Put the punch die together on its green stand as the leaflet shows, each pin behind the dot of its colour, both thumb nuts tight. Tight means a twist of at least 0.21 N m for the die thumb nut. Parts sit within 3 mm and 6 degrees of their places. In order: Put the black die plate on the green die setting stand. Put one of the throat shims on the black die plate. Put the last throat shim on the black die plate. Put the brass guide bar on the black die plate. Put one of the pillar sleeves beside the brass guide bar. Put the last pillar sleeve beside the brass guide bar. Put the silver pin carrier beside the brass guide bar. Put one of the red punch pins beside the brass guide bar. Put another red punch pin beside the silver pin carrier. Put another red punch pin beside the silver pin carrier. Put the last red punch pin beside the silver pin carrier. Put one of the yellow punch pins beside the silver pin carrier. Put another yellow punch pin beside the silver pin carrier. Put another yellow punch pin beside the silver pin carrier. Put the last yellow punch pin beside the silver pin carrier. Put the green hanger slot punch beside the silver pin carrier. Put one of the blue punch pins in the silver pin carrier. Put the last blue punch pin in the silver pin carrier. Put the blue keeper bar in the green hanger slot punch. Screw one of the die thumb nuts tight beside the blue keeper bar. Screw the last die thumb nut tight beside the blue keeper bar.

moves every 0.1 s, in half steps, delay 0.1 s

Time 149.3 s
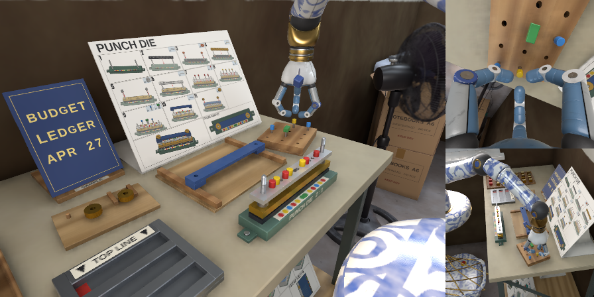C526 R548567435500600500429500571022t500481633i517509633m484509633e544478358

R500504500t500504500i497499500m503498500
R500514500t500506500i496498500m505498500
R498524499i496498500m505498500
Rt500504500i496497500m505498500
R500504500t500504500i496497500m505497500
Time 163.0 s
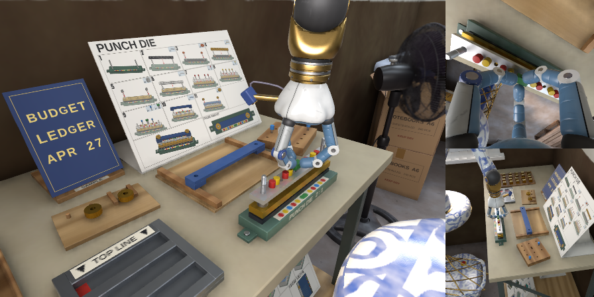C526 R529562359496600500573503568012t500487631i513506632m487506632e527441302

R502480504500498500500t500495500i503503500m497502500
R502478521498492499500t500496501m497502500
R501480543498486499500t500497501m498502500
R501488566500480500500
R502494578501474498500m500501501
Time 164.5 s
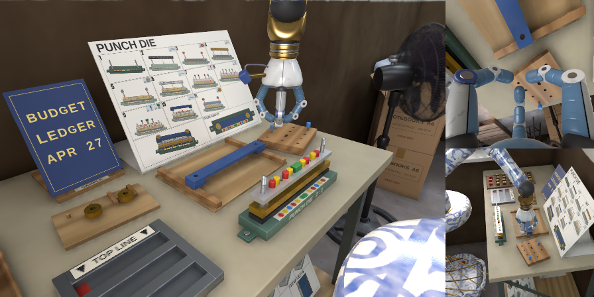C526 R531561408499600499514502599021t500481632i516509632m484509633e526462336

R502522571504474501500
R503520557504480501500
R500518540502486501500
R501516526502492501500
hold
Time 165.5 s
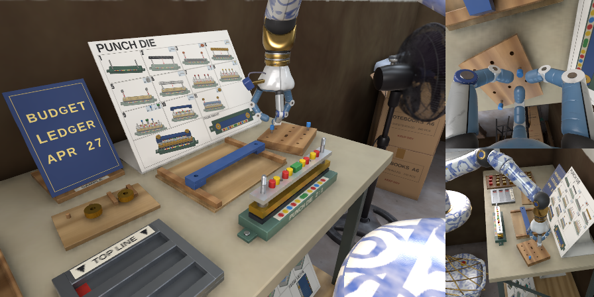C526 R531568426500600500492500600021t500482632i516509632m484509633e531476350

R498518499t500505500i496498500m505497499
Rt500505500i495497500m505497500
Rt500504500i495497500m504497500
Rt500504500i495497500m504497500
Rt500500499i499499499m501499499
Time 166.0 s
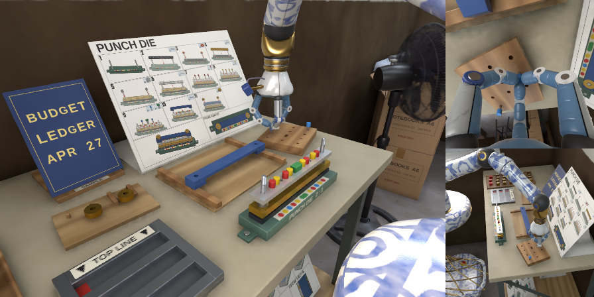C526 R531571426500600500492500600007t500489633i510506634m490506633e530477351

Rt500502497i496498496m504498496
Rt500503497i495497495m505497495
R500500500i496498497m505498497
R502492501t500504498i495498497m505498497
R502478501
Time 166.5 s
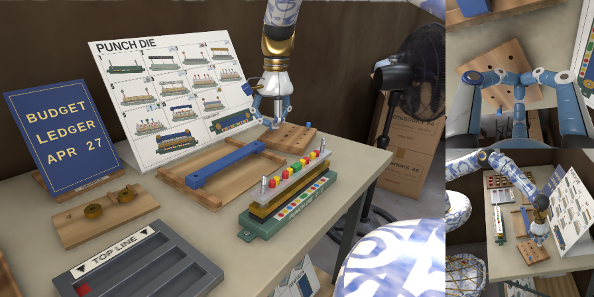C526 R531571426500600500492500600006t500489632i509505632m491505632e530477351

R500460500
R498442499
R499424492
R497412480e497454468
R493420450
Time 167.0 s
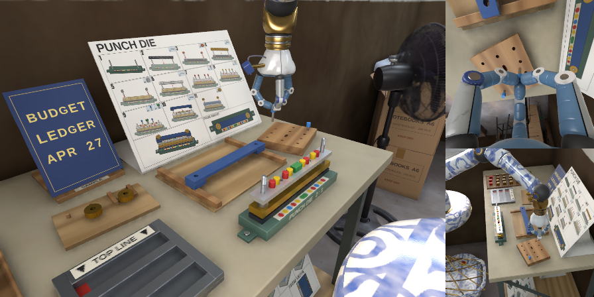C526 R531556425499600500492500600005t500490632i509505633m491505633e531471348

R490438420
R488454402
R487466393
R485476389
R487482390i495497496m505496496
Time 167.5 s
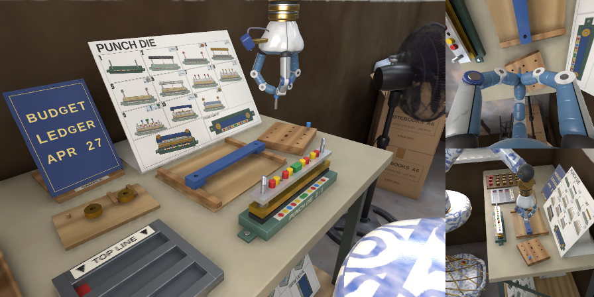C526 R528542402499600501492499600005t500490632i509505633m491505633e530451328

R487488390
R485492389e520454416
R485498386
R485506389
R487514390
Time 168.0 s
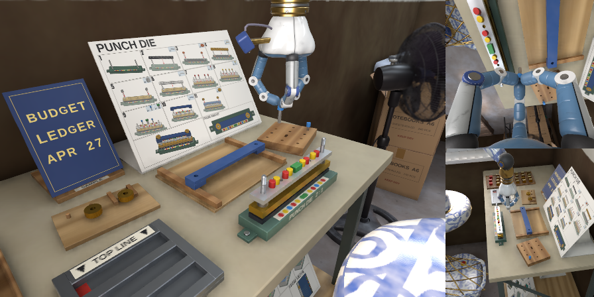C526 R524540373499600501492499600005t500489633i509505632m491505633e536437305

R488522396498500499500
R490536420
R492548447
R496546475
R500534490
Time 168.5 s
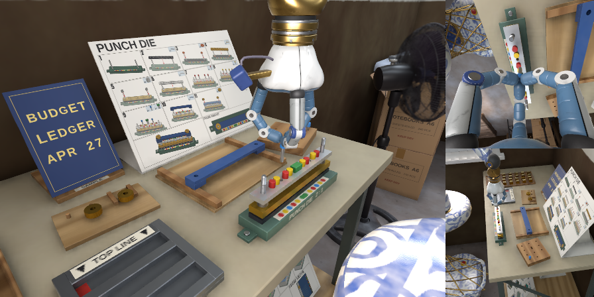C526 R522549352500600501492499600005t500489633i509505632m491505633e544432294

R501518498
hold
hold
hold
R500502500
R501506498
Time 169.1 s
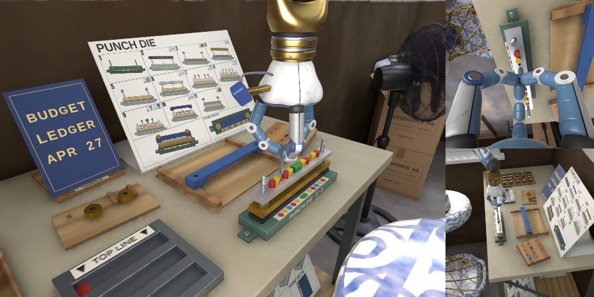C526 R522553351500600500492500600005t500489633i509505632m491505633e541433296

R501510498
R501510498
R500510500
R500508500
R500506500
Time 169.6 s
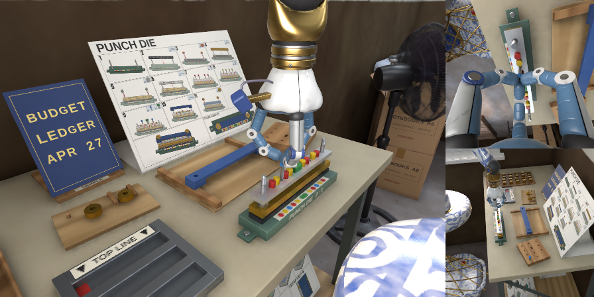C526 R522555351500600500492500600005t500489633i509505632m491505633e539434297

R500506500
R500508500
R499510502
R499510502
R499510502t500504497i496497497m506498496
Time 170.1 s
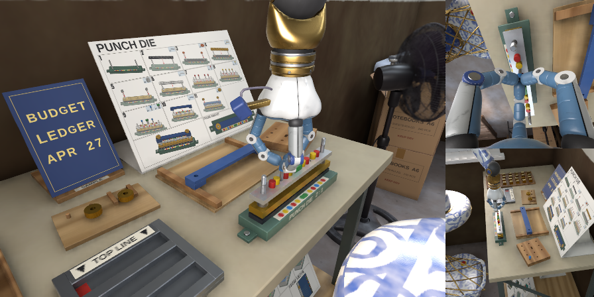C526 R522558351500600500492500600005t500489633i509505632m490505633e537435298

R500510500
R500512500
R500512500
R500510500
R500510500
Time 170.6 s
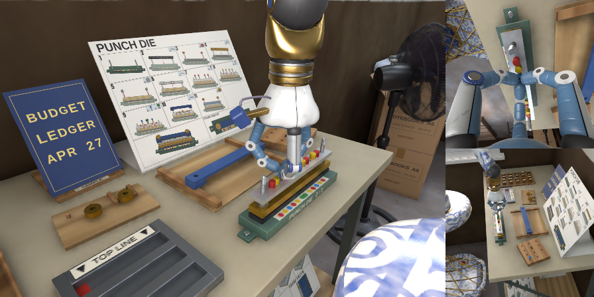C526 R522561351500600500492500600005t500490632i510505633m491505632e535436299

hold
hold
R501500498
hold
Rt500503498m504497497
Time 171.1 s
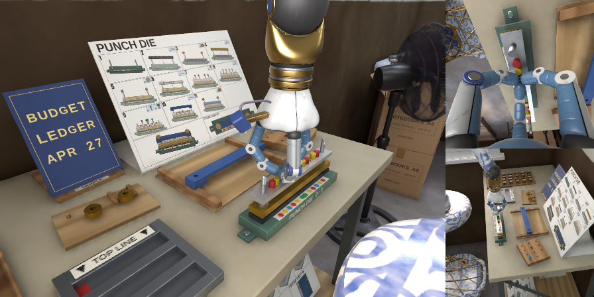C526 R522562351500600500492500600005t500490632i510505633m491505632e534437300

Rt500501499i498499499m502499499
R500500500503500500500t500499500i501500500m499500500
Ri501501500m499501500
R500498500t500498500i502501500m498501500
R500488503t500496500i504503500m496503500
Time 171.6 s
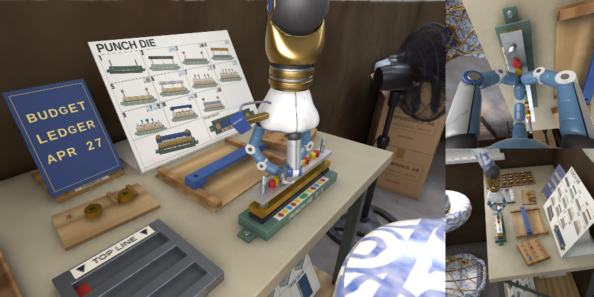C526 R522562351500600501492498600007t500489632i510505633m490506632e534436300

R502478507500498500500t500493500i506504500m494504500
R510474523500494500500t500494500
R519476544500490500500m496502500
R530484570500486500500e492512534
R539490589500482500500
